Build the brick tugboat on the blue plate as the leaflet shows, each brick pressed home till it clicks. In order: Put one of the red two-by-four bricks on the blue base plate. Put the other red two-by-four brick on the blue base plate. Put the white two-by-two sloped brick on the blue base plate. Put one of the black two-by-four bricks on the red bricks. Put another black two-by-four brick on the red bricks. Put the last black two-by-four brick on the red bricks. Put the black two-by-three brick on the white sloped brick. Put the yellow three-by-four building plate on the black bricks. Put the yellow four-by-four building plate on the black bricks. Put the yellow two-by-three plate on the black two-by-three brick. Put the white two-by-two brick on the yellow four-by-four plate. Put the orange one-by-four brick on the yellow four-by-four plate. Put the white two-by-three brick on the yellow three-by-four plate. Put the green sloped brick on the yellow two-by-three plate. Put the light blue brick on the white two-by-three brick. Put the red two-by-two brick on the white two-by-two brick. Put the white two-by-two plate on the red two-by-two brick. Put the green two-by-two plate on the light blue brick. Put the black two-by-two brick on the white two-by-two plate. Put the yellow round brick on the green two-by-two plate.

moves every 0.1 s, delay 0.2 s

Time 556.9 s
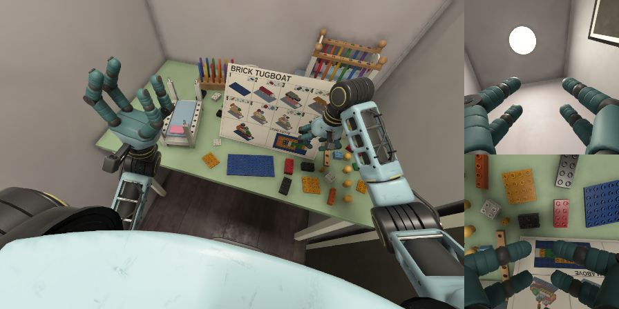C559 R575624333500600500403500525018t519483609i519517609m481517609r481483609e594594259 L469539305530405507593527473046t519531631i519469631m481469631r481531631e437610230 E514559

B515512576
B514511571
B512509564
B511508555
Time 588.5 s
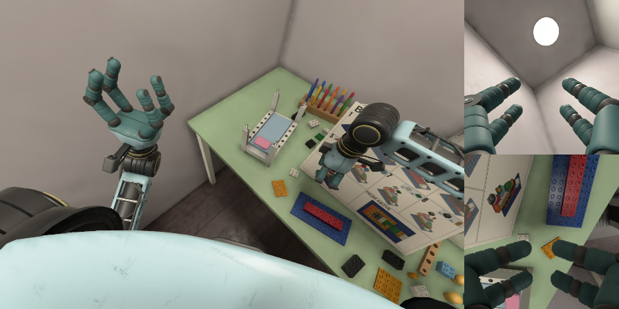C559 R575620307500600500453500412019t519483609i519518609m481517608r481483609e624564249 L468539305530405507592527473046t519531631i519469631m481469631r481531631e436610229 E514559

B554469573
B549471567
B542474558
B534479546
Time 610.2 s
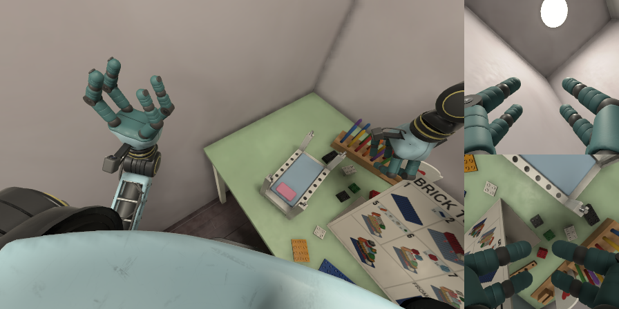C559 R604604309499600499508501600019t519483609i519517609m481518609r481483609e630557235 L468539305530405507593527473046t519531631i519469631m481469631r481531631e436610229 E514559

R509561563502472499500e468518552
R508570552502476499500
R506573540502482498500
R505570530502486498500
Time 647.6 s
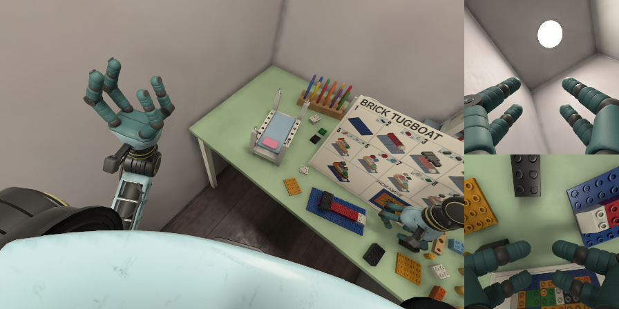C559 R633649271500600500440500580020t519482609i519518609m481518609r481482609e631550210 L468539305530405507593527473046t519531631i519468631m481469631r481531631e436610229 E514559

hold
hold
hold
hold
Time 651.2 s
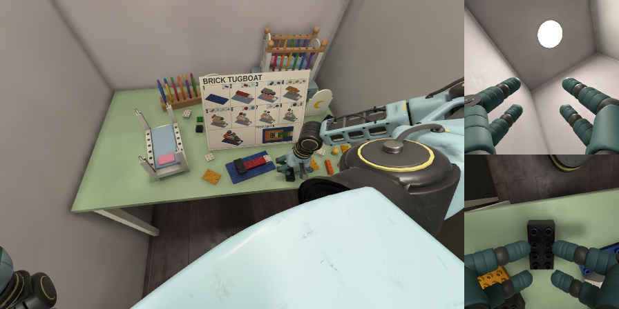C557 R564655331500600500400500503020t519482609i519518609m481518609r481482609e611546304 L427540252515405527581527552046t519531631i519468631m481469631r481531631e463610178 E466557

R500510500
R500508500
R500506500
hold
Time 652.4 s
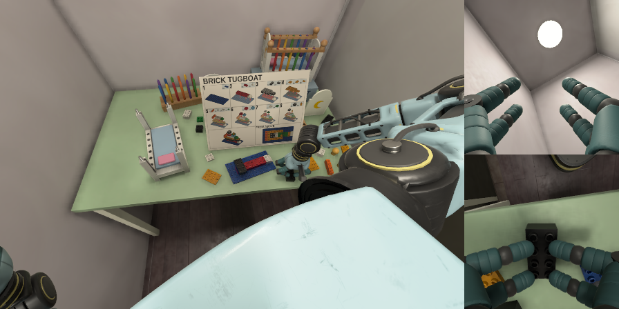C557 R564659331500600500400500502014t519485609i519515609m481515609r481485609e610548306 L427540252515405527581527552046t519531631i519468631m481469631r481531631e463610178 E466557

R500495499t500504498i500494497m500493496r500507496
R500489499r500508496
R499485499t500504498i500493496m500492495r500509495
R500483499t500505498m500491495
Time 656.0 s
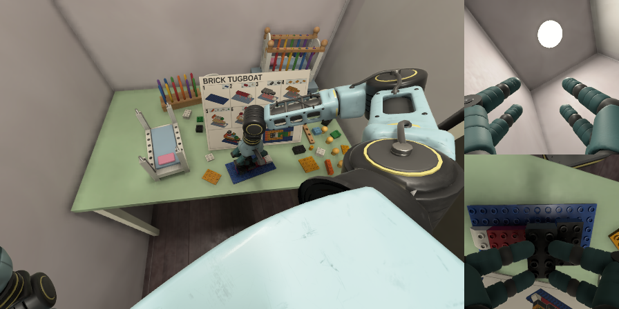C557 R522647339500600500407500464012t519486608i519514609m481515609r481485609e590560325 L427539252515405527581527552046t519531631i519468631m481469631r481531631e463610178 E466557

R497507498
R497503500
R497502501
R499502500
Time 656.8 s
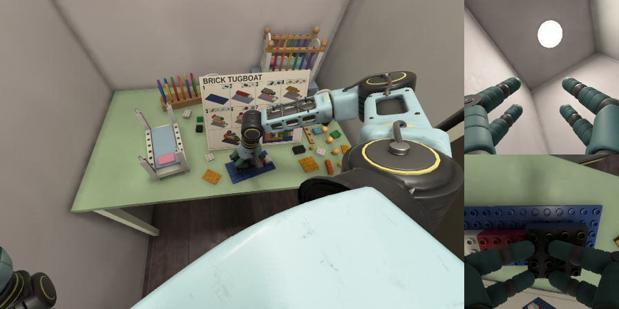C557 R521651339500600500407500464012t519486608i519514609m481515609r481485609e588562326 L427539252515405527581527552046t519531631i519468631m481469631r481531631e463610178 E466557

R500503500
R500505501
R500508501
R500509501
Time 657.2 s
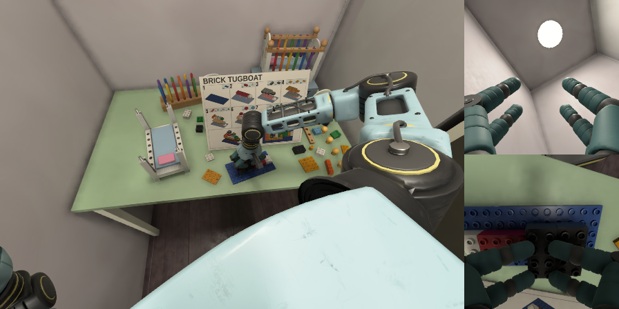C557 R521651338500600500407500464012t519486608i519514609m481515609r481485609e588562326 L427539252515405527581527552046t519531631i519469631m481469631r481531631e463610178 E466557

R500510500
hold
hold
R500505500
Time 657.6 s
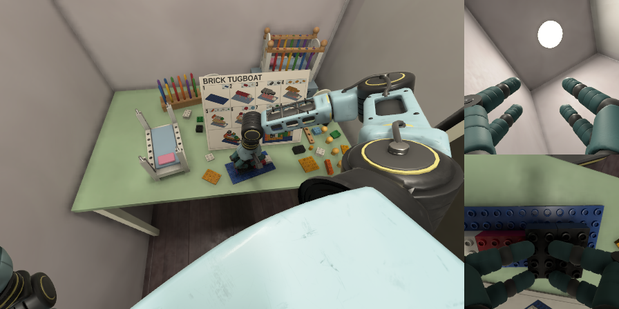C557 R521652339500600500407500464012t519486608i519514608m481515609r481485609e587562326 L427540252515405527581527552046t519531631i519468631m481469631r481531631e463610178 E466557

R501503500t500509493i500486489m500484488r500516488
R500502500
R500501500
hold
hold
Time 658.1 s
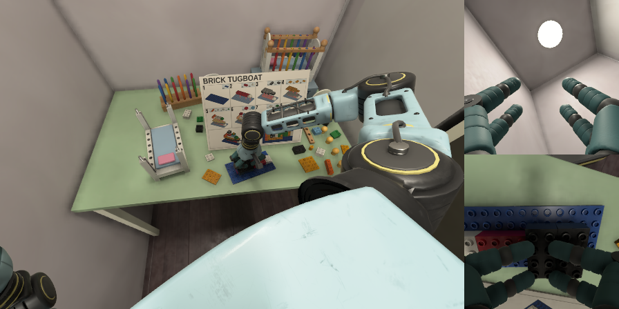C557 R521652338499600500407500464012t519486608i519514608m481515609r481485609e588562326 L427539252515405527581527552046t519531631i519469631m481469631r481531631e463610178 E466557

Rt500507495i500489492m500488491r500512491
Rt500502499i500496498m500496498r500504498
Rt500499500i500501500m500501500r500499500
Rt500497500i500503500m500503500r500497500
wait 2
R500500500
R500497500
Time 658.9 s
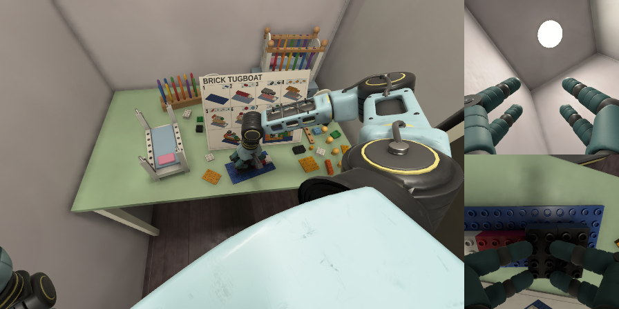C557 R521652338500600500407500464017t519484608i519516609m481517609r481483609e588562326 L427539252515405527581527552046t519531631i519468631m481469631r481531631e463610178 E466557

R500491500t500501500i500499500r500501500
R500479499i500500501
R500465499t500500501
R501445499i500501500
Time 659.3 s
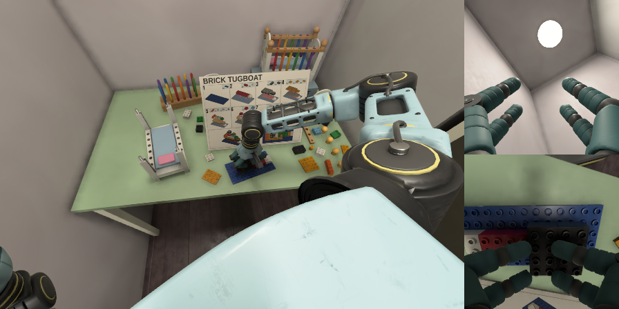C557 R521650338500600500407500464018t519483608i519517609m481518609r481482609e588562326 L427539252515405527581527552046t519531631i519468631m481469631r481531631e463610178 E466557

R500429499m500499500
R501423499
R501427499
R501441499
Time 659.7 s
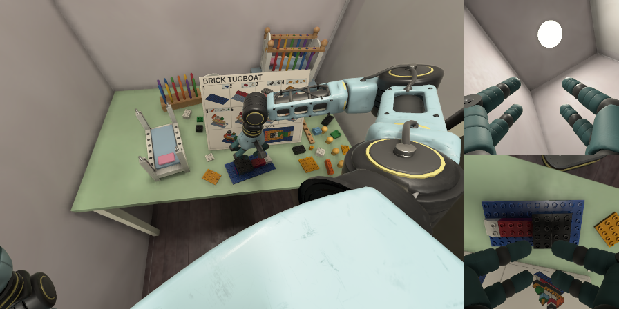C557 R521632338499600501407500464018t519483609i519517609m481518609r481483609e592557324 L427539252515405527581527552046t519531631i519468631m481469631r481531631e463610178 E466557

R500456499
R500474499
hold
hold
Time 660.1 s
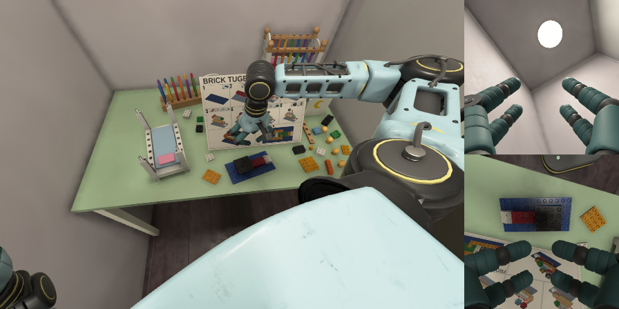C557 R521613338499600501407500464019t519483609i519517609m481517609r481483609e596551322 L427539252515405527581527552046t519531631i519468631m481469631r481531631e463610178 E466557

hold
hold
B501499500
B506494500
B517485500
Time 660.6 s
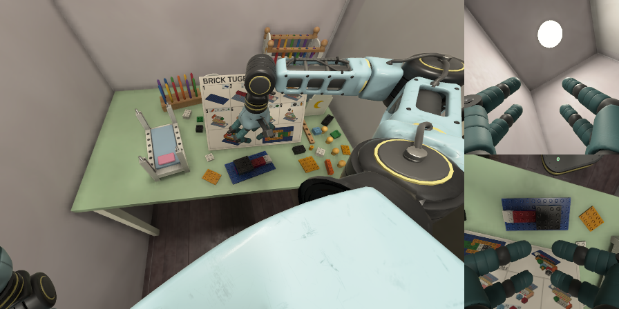C557 R521611338500600500407500464019t519483609i519517609m481517609r481483609e596551322 L427539252515405527581527552046t519531631i519468631m481469631r481531631e463610178 E466557

B529475500
B538467500
B543462500
B544462500
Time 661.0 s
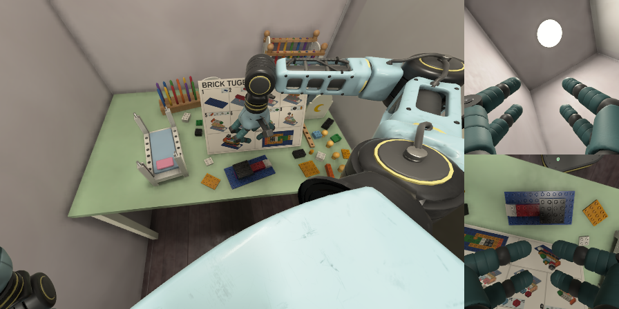C557 R521611339500600501407500464019t519483609i519517609m481517609r481483609e596551323 L427539252515405526581527552046t519531631i519468631m481469631r481531631e463610179 E466557

B541465500
B534471500
B524479500
B512490500
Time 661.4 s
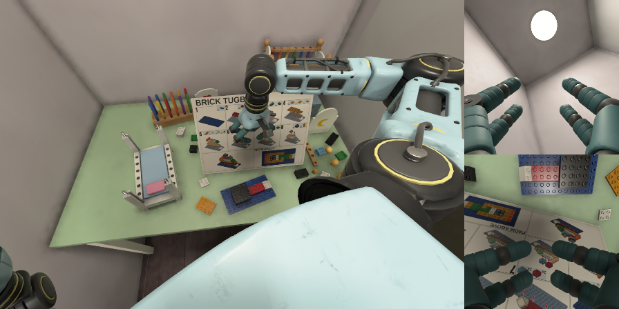C557 R521611338500600500407500464019t519483609i519517609m481517609r481483609e595551321 L427539252515405527581527552046t519531631i519468631m481469631r481531631e462610177 E466557

hold
hold
hold
hold
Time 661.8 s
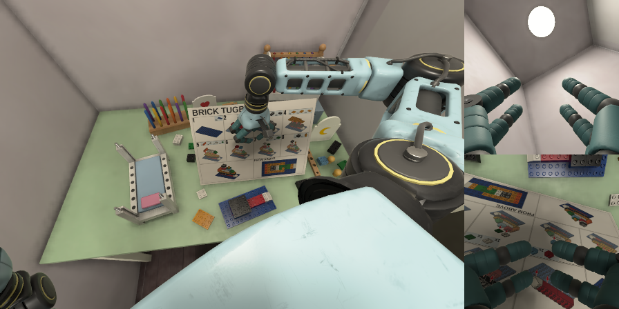C557 R521611338500600500407500464019t519483609i519517609m481517609r481483609e595551321 L427539252515405527581527552046t519531631i519468631m481469631r481531631e462610177 E466557

hold
hold
hold
hold
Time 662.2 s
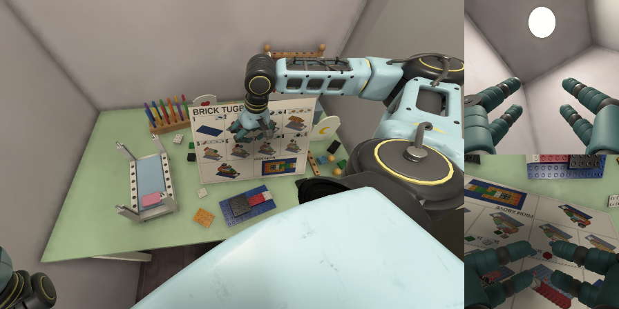C557 R521611338500600500407500464019t519483609i519517609m481517609r481483609e595551321 L427539252515405527581527552046t519531631i519468631m481469631r481531631e463610177 E466557

hold
R505488501500501500500
R511476502500502500500
R526470505500504500500
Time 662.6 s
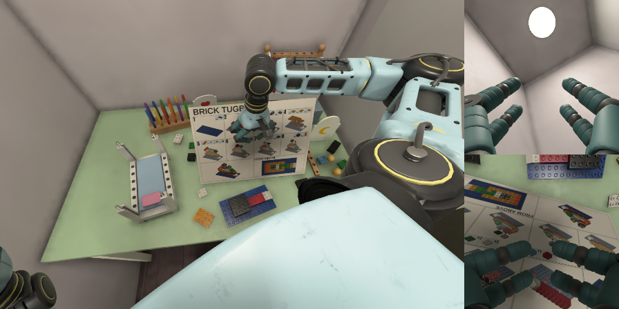C557 R521611338500600500407500464019t519483609i519517609m481517609r481483609e596551322 L427539252515405527581527552046t519531631i519468631m481469631r481531631e463610178 E466557

R542473508500507500500
R561482512500510500500
R576491515500513499500
R584498517500515499500
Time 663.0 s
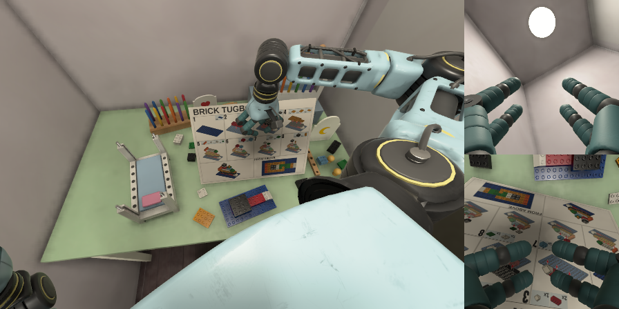C557 R528603340499600500405500468019t519483609i519517609m481517609r481483609e601548317 L427539252515405527581527552046t519531631i519469631m481469631r481531631e463610178 E466557

R588500518500515499500e531488440
R588501518500515499500e523491446
R589502518500515499500e517493452
R589504518500515499500e511495462
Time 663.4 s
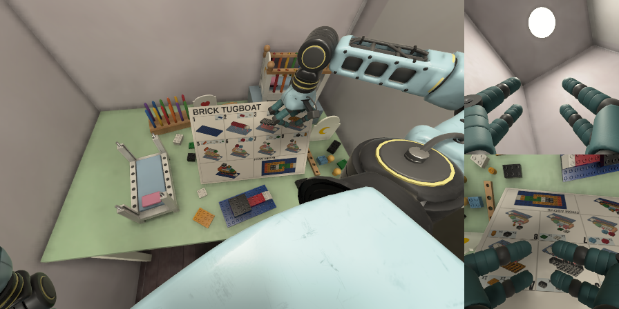C557 R553600345499600500402499482019t519483609i519517609m481517609r481483609e614543298 L427539252515405527581527552046t519531631i519468631m481469631r481531631e462610178 E466557

R588509518500515499500e507496471
R585520518500515499500e504498482
R580533517500514499500e502501492
R571549515500513499500
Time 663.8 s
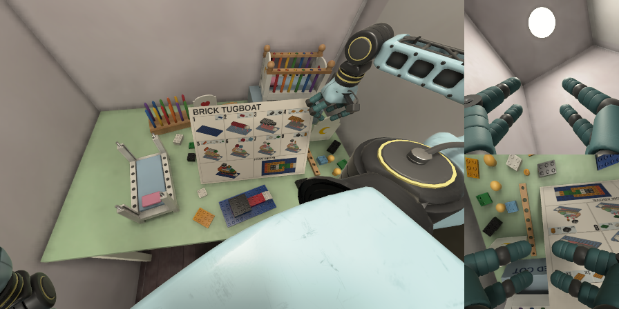C557 R582601351499600500400499499019t519483609i519517609m481517609r481483609e618541284 L427539252515405527581527552046t519531631i519468631m481469631r481531631e462610178 E466557

R562560513500511498500
R548565509500508498500
R535563507501506498500
R521553504
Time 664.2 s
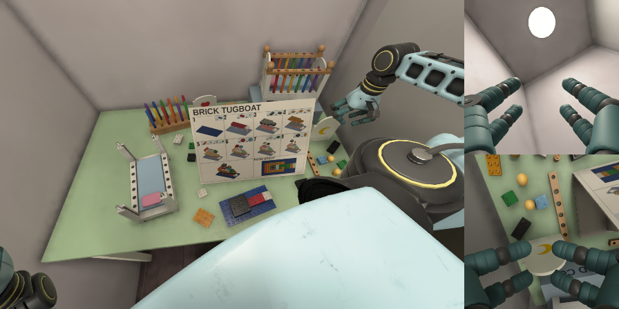C557 R606615357498600499401498514019t519483609i519517609m481517609r481483609e618542284 L427540252515405527581527552046t519531631i519468631m481469631r481531631e462610178 E466557

R512541502
R505526500
hold
hold
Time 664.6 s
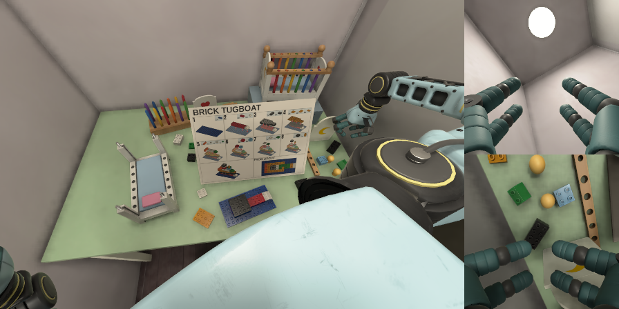C557 R615633358499600500402499519019t519483609i519517609m481517609r481483609e617545290 L427540252515405527581527552046t519531631i519468631m481469631r481531631e462610177 E466557

hold
hold
hold
hold
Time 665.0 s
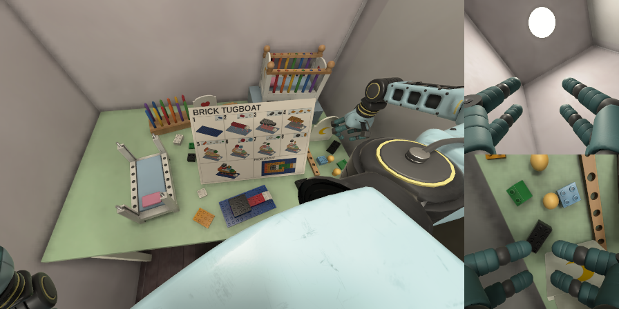C557 R616636358500600500402500519019t519483609i519517609m481517609r481483609e616545291 L427540252515405527581527552046t519531631i519468631m481469631r481531631e463610178 E466557

hold
R499501500
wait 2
R499492499500497500500
R500484499499493500500
R502486498498483500500
R504495498497474500500e500503500
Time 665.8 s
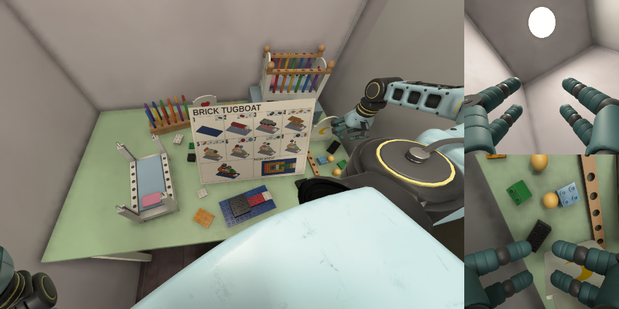C557 R616635358500600500402500518019t519483609i519517609m481517609r481483609e616545291 L427540252515405527581527552046t519531631i519468631m481469631r481531631e462610177 E466557

R505507498496465499500e499507505
R505516498496459499500e497507509
R505519497496458499500
R505520497496461499500
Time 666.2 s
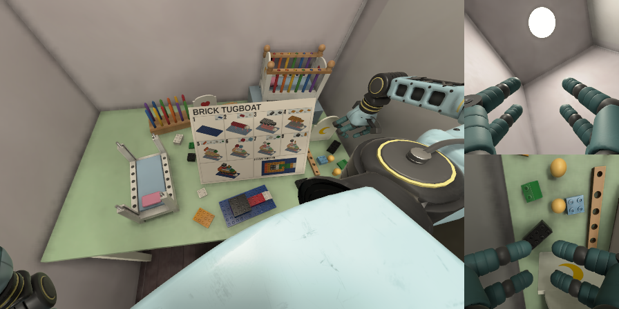C557 R617633358500600497401500488019t519483609i519517609m481517609r481483609e617545290 L427540252515405527581527552046t519531631i519468631m481469631r481531631e462610178 E466557

R505521497497464498500
R504523498497467498500
R504531498498472498500
R503536498499478498500
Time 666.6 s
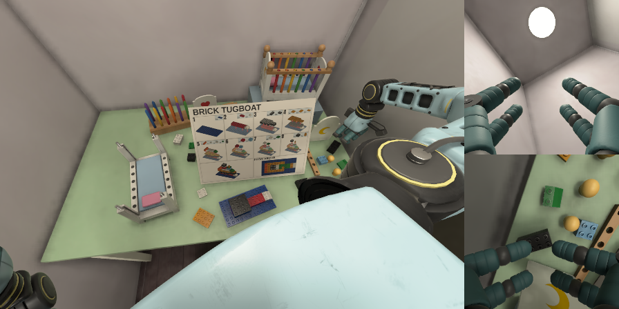C557 R619640357504600493415500447019t519483609i519517609m481517609r481483609e615546294 L427540252515405527581527552046t519531631i519469631m481469631r481531631e462610178 E466557

R502536498500486499500
R501531499500492499500
R500520499
hold
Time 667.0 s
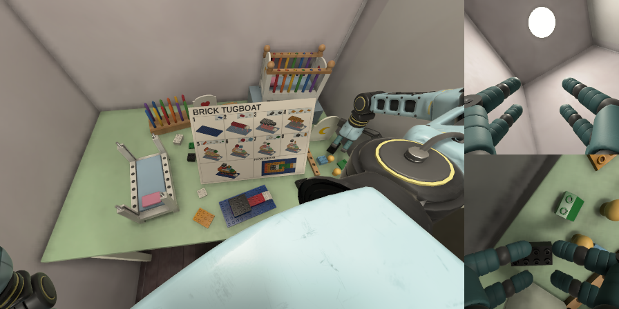C557 R620651356507600493431500428019t519483609i519517609m481517609r481483609e613548300 L427540252515405527581527552046t519531631i519468631m481469631r481531631e462610177 E466557

hold
hold
hold
hold
R500505500
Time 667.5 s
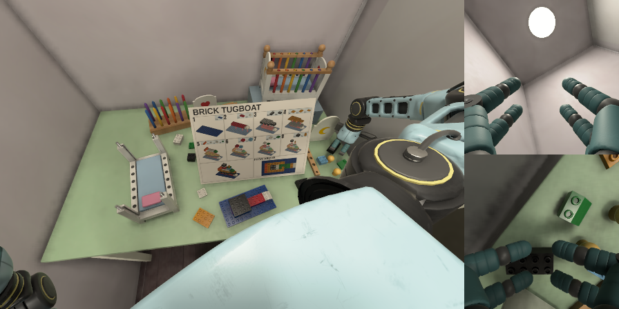C557 R620654356508599493432500427019t519483609i519517609m481517609r481483609e611549303 L427540252515405527581527552046t519531631i519468631m481469631r481531631e462610178 E466557

R500509500
R500511500
R500510500
R500508499
R499506499
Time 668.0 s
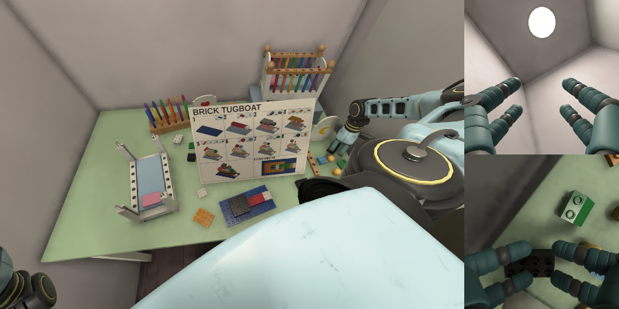C557 R620656357508599493432500427019t519483609i519517609m481517609r481483609e610550304 L427540252515405527581527552046t519531631i519468631m481469631r481531631e462610178 E466557

hold
hold
hold
Rt500505500i500495500m500495500r500505500
